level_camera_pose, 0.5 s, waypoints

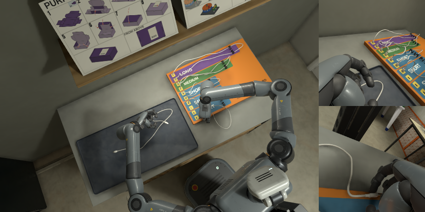R 197 1480 385, 0 100 6, -7 6 -100, 10, tips 18 28 108, 26 65 109, 6 44 75, -13 40 66. L -89 1392 332, 76 64 -7, 6 -18 -98, 11, tips 17 -27 107, 26 -65 109, 6 -44 75, -13 -40 67. Base. Camera 1508, -5 96 29, 100 5 0
R549870346500600506493506400010t500500500i500500500m500500500r500500500 L478848333576564493506482402011t500500500i500500500m500500500r500500500 B500500500

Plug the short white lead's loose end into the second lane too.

R550861347500600506493506400010 L478848333577564493506482402011t500501500
